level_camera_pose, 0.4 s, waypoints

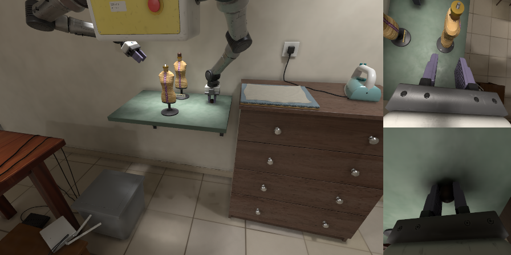R 124 505 1192, 0 100 0, 97 0 -25, 24. L -286 204 1107, 68 71 -18, -26 0 -97, 35. Base. Camera 1340, -1 51 86, 100 3 0
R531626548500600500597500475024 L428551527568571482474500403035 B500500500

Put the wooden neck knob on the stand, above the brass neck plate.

R525614546500600500597500475019
